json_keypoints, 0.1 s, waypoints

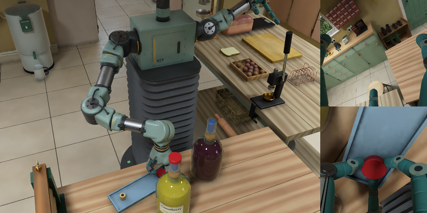R 522 -193 24, 0 0 -100, -99 -17 0, 37, tips 0 -27 146, 24 14 146, -23 13 146. L 346 346 588, 97 0 -23, -1 -100 -4, 142, tips 0 82 147, 71 -41 147, -71 -41 147. Base. Camera 1276 -485 1027, -73 28 -63, 35 94 0
{"right": {"points": [522.7, -192.6, 144.3, 550.7, -187.7, 24.2, 494.2, -197.4, 24.3], "thumb": [0.0, -26.6, 146.2], "index": [23.8, 14.0, 146.0], "middle": [-22.5, 12.5, 146.4]}, "left": {"points": [229.5, 346.3, 616.0, 345.2, 265.0, 585.0, 347.2, 426.9, 591.5], "thumb": [0.0, 82.0, 146.6], "index": [71.1, -41.1, 146.5], "middle": [-71.1, -41.0, 146.5]}, "base": [0.0, 0.0, 0.000]}

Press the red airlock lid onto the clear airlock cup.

{"right": {"points": [521.3, -192.8, 164.2, 543.8, -188.9, 44.5, 501.3, -196.3, 44.0], "thumb": [0.0, -17.5, 142.8], "index": [12.0, 7.1, 140.9], "middle": [-10.3, 6.0, 141.2]}, "left": {"points": [229.6, 346.6, 616.0, 345.4, 265.3, 585.1, 347.4, 427.2, 591.7]}, "base": [-0.1, 0.1, 0.000]}
